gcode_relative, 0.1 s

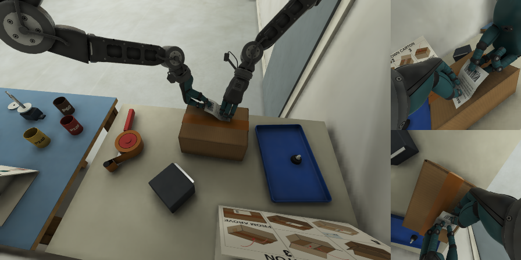R 150 41 959, 39 82 -42, -19 -38 -91, 0, tips 14 38 124, 24 48 125, 6 52 123, -10 43 57. L 173 104 939, 5 -20 -98, -87 47 -14, 13, tips 15 -33 125, 21 -60 126, 4 -61 125, -12 -62 122. Base. Camera 636 -54 1482, -58 5 -81, 14 99 -4

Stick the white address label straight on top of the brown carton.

T2 G91 G1 X0.0 Y0.0 Z-1.9 A0.0 B0.0 C0.0 S12.8
